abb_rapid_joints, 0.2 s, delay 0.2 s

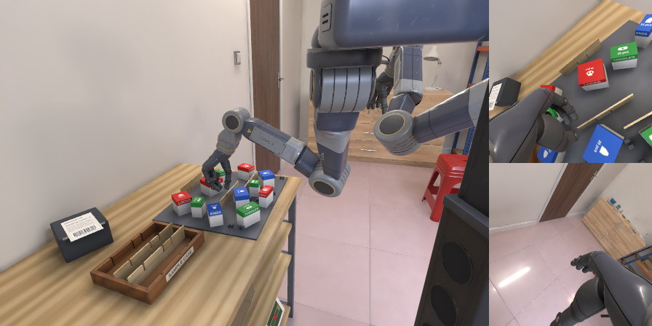R joints -54 64 46 97 -49 -97 -15, 533 -64 1058, 0 0 -100, 100 0 0, 96, tips 15 -12 123, 21 106 124, 4 106 125, -13 107 122, -28 104 102. L joints -7 32 64 105 -34 -91 2, 351 487 863, -7 -19 -98, -31 -93 20, 12, tips 15 -33 124, 24 -60 125, 6 -60 125, -10 -40 66, -21 -40 59. Torso joints 580. Base. Camera -450 377 1259, 93 4 -37, 2 -100 -5
T_ROB_R: MoveAbsJ [-54.5,64.2,46.2,97.2,-49.0,-96.9,-15.5], vmax, fine, tool0;
T_ROB_R: g_MoveTo 96.0;
T_ROB_R: Set_thumb [14.9,-12.0,123.1];
T_ROB_R: Set_index [21.1,105.6,124.2];
T_ROB_R: Set_middle [3.9,106.3,125.3];
T_ROB_R: Set_ring [-12.6,106.7,121.6];
T_ROB_R: Set_little [-28.2,104.4,102.2];
T_ROB_L: MoveAbsJ [-6.6,32.5,64.3,104.8,-33.7,-90.6,1.8], vmax, fine, tool0;
T_ROB_L: g_MoveTo 12.2;
T_ROB_L: Set_thumb [15.2,-33.1,123.9];
T_ROB_L: Set_index [23.7,-60.2,125.0];
T_ROB_L: Set_middle [6.3,-60.4,124.9];
T_ROB_L: Set_ring [-10.1,-40.2,65.9];
T_ROB_L: Set_little [-21.2,-39.5,59.1];
Set_torso [580.3];
Set_base [0.0,0.0,0.0];

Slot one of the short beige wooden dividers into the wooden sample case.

T_ROB_L: MoveAbsJ [-6.8,31.8,64.9,103.9,-32.3,-89.9,1.5], vmax, fine, tool0;
T_ROB_L: g_MoveTo 12.5;
T_ROB_L: Set_thumb [15.3,-32.9,123.9];
T_ROB_L: Set_index [23.6,-60.3,125.0];
T_ROB_L: Set_middle [6.3,-60.5,124.8];
T_ROB_L: Set_ring [-10.1,-40.1,65.6];
T_ROB_L: Set_little [-21.8,-39.6,58.6];
Set_base [0.0,-0.2,0.0];
